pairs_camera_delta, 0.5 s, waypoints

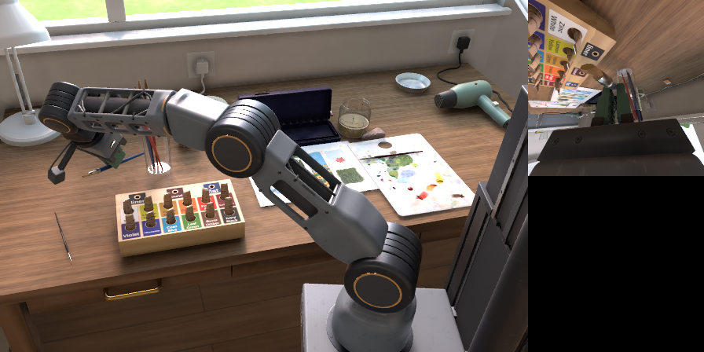R -310 -39 1099, 21 42 88, -88 -31 36, 7. Base. Camera 794, 3 -79 -61

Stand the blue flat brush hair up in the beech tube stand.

position x=+87 y=-18 z=-62 rotation rx=-19.0 ry=+13.6 rz=+31.7 grip=-7 | base forward=+0 left=+0 turn_left=+0.0
